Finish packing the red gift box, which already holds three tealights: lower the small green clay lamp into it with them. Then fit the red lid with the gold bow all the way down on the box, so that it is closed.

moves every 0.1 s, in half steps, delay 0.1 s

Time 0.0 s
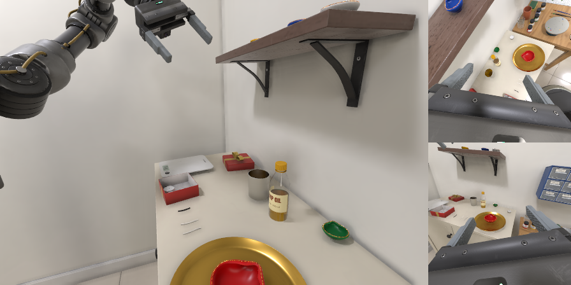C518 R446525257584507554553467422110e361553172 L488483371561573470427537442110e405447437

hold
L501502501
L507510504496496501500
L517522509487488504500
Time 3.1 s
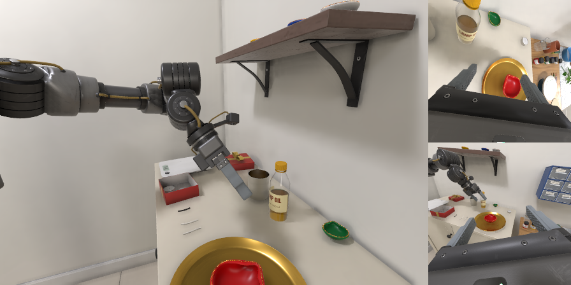C518 R446525258584507554553467422110e361553172 L516559341557577472503464407096e467515418

L595542458525472506491e578452371
L599540470527472505500e563456369
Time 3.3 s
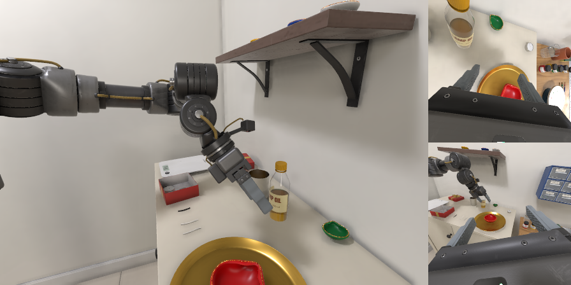C518 R446525257584507554553467422110e361554172 L524564336556581483512472405084e475513406

L605538485525472506496e550462379
L607536504523474506500e537462392
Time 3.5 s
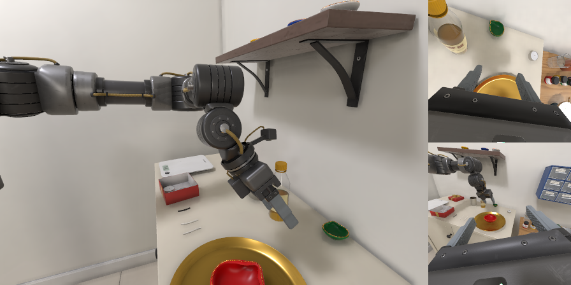C518 R446525257584507554553467422110e361553172 L534568333555583496521481404074e482508394

L606530523520478503500e525466408
L601522538516482502500e515480424
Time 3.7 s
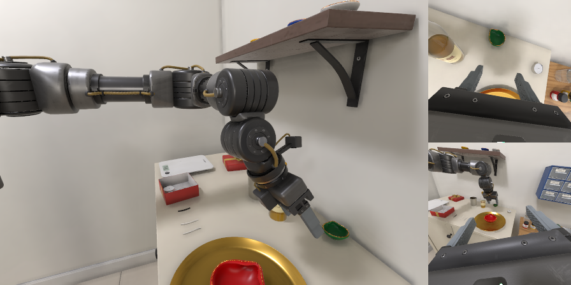C518 R446525257584507554553467422110e361554172 L545572332553585508531489405070e486504382

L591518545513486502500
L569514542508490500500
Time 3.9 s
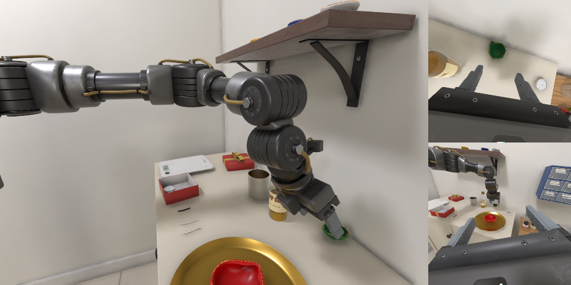C518 R446525257584507554553467422110e361554172 L556575336551584516537495407070e488502373

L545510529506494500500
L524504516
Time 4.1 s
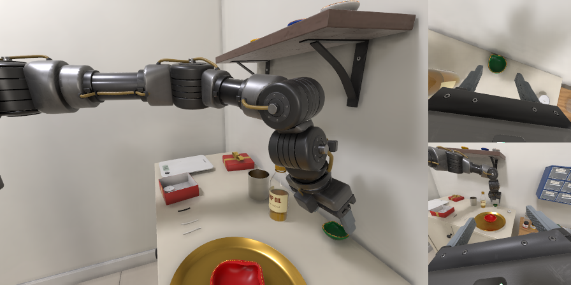C518 R446525257584507554553467422110e361554172 L563576340550584521541499409070e488502368

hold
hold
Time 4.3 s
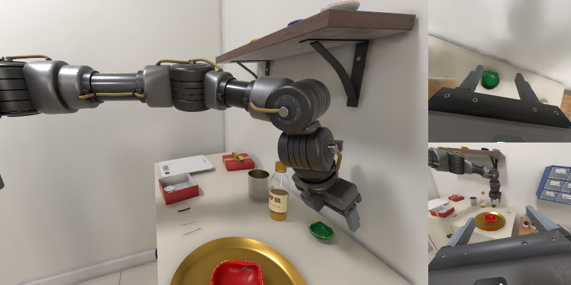C518 R447525257584507554553467422110e361553172 L566577342549584523542500409070e488503366

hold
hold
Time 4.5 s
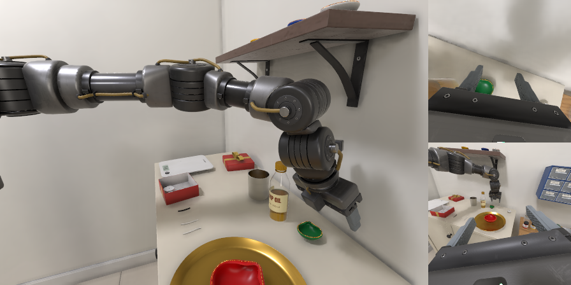C518 R446525257584507554553467422110e361554172 L566576342550584523542500409070e488503366

L494502500499494501500
L489502500497490503500
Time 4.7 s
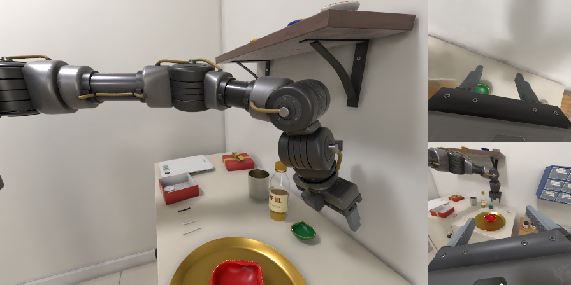C518 R446525257584507554553467422110e361554172 L566577342550584523542500409070e488503366

L480500500497482506500
L476500501496476507500
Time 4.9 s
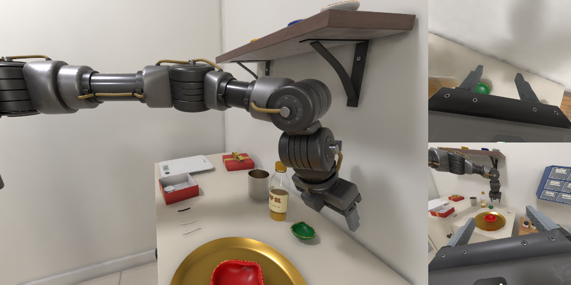C518 R446525257584507554553467422110e361554172 L565577342548585523545499411070e488503365

L470500501494472508500
L465500501494468508500
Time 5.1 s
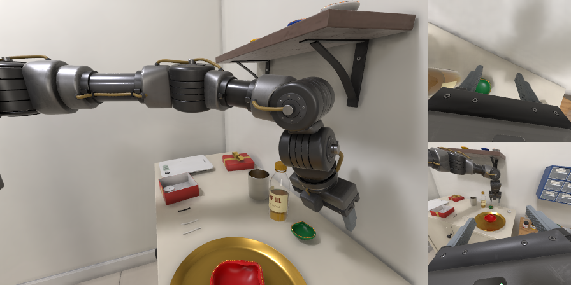C518 R446525257584507554553467422110e361554172 L563577342544586526552499414070e489503363

L463500502494468508500
L463500499493468510500e500488477
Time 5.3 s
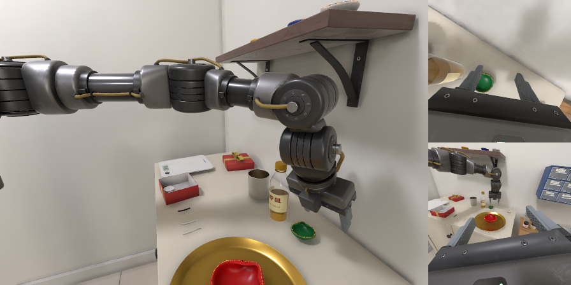C518 R446525257584507554553467422110e361554172 L560577342539588528561499421070e489503361

L466500502493468510500e500482475
L470498501494472508500e499482479
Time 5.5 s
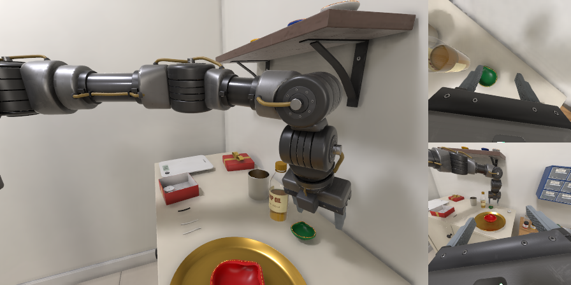C518 R446525257584507554553467422110e361554172 L556577343533590530569499428070e489503359

L477498500497478506500e500488480
L484498501497486503500e500490492
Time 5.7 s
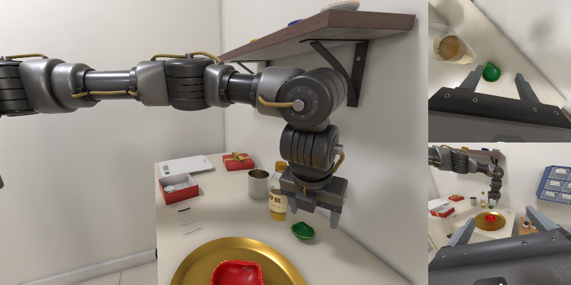C518 R446525257584507554553467422110e361554172 L553577342527591531576499435070e489501356

Re497500500 L492498500499492501500e500492494
hold
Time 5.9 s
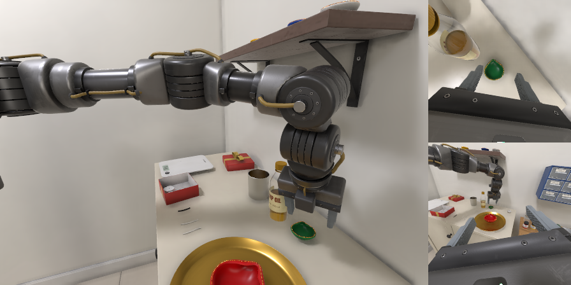C518 R446525257584507554553467422110e361554172 L551577342524592532580500440070e489500355

hold
hold
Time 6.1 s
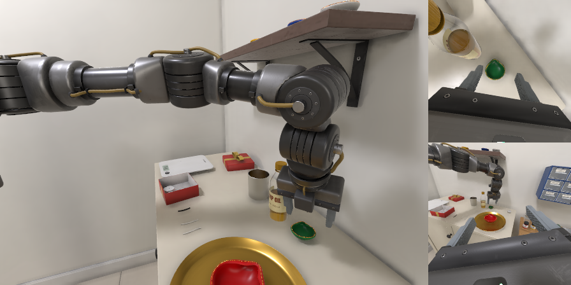C518 R446525257584507554553467422110e361554172 L551577343523592532581500441070e489499355

hold
L497514503
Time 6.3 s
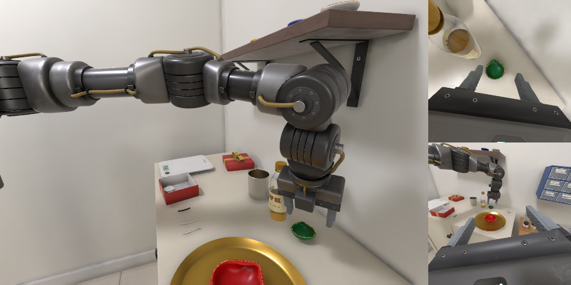C518 R446525257584507554553467422110e361553172 L551577342523592532581500441070e489499355

L496530504499500501500e500506503
L496548507e499508501
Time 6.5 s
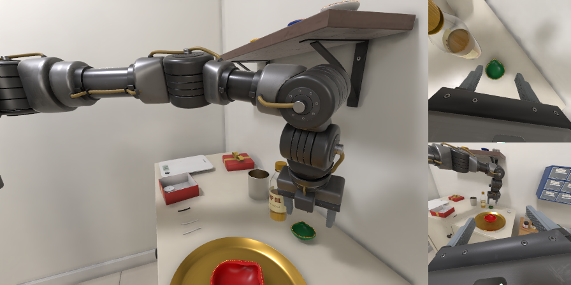C518 R446525257584507554553467422110e361553172 L551577343523592532581500441070e489500355

L497554508e500514500
L497552508501502501500e497524497
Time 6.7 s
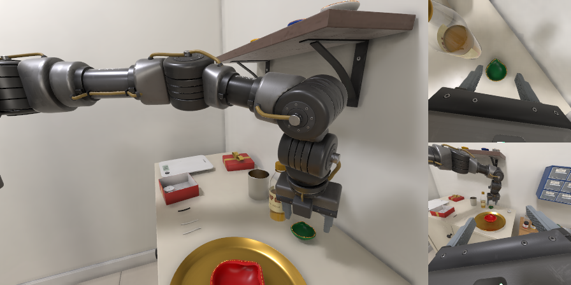C518 R446525257584507554553467422110e361553172 L550582343523592531581500441070e489500355

L500538508e497526500
L501522504e499518499
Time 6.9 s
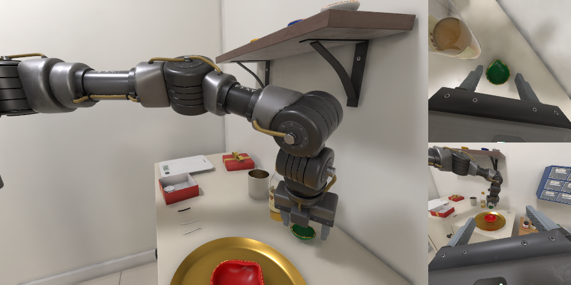C518 R446525257584507554553467422110e361553172 L550588344523592531581500441070e489503355

Le499506501
Re496500501
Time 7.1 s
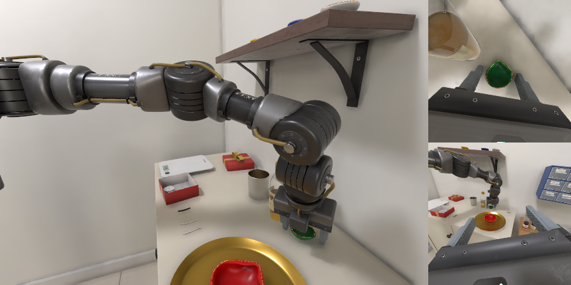C518 R446525257584507554553467422110e362553171 L550590345522592532580501440070e489505355

L500498500500500500494
hold
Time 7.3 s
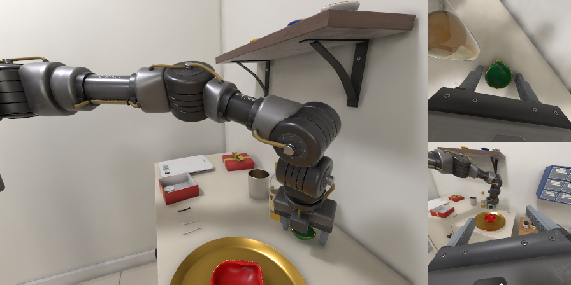C518 R447525257584507554553467422110e362553171 L550590345522592532580501441070e489505354

hold
L500500500500500500494
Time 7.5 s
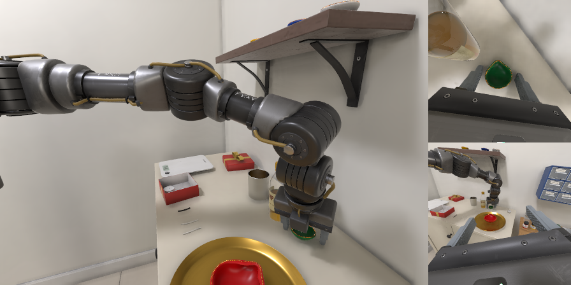C518 R446525257584507554553467422110e361553172 L550590345523592532580501441064e488505354

hold
L499498501500500500494
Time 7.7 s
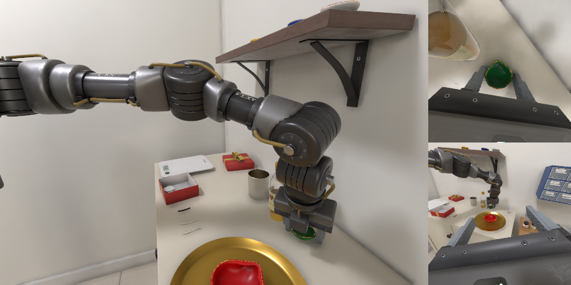C518 R446525257584507554553467422110e361553172 L550591345522592532580501440058e488505354

hold
L500498500500500500494
